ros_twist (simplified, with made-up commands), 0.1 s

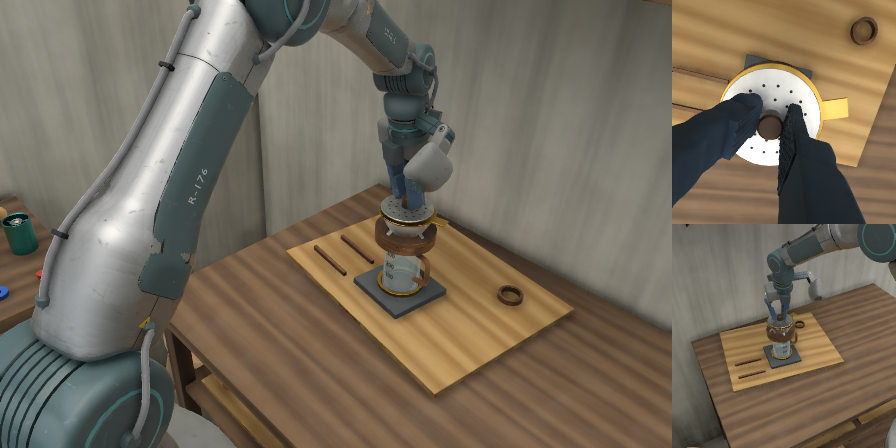R 674 148 219, 18 -4 -98, -19 -98 1, 20. Base. Camera -36 -382 757, 58 59 -56, 72 -69 2

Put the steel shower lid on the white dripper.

twist: {linear: {x: -0.010, y: 0.003, z: -0.007}, angular: {x: 0.00, y: 0.00, z: 0.00}}
gripper: {position: 0.000}
cmd_vel: {linear: {x: 0.000, y: 0.000}, angular: {z: 0.00}}
